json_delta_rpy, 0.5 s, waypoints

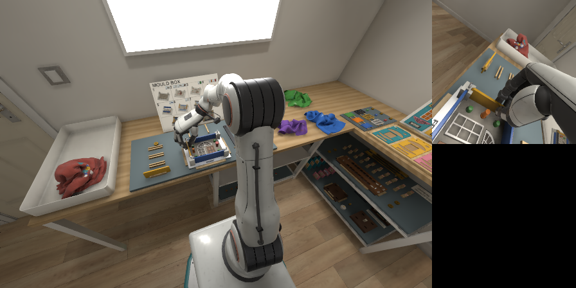R 575 91 78, -2 9 -100, 3 100 9, 0, tips 21 55 177, 34 76 178, 9 77 178, -14 61 79, -31 59 72. Base. Camera 17 130 669, 64 -23 -74, -34 -94 0

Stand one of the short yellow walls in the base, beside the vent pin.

{"arm": {"position": {"x": -0.2, "y": -0.3, "z": -5.9}, "rotation": {"roll": 0.0, "pitch": -0.1, "yaw": 0.0}, "grip": 0.02, "thumb": {"thumb_x": -0.1, "thumb_y": -1.4, "thumb_z": 0.2}, "index": {"index_x": 0.0, "index_y": 1.5, "index_z": 0.0}, "middle": {"middle_x": 0.2, "middle_y": 1.4, "middle_z": -0.1}, "ring": {"ring_x": -0.2, "ring_y": 0.5, "ring_z": -0.7}, "little": {"little_x": 0.6, "little_y": -0.1, "little_z": 0.0}}, "base": {"forward": 0.2, "left": 0.1, "turn_left": 0.0}}
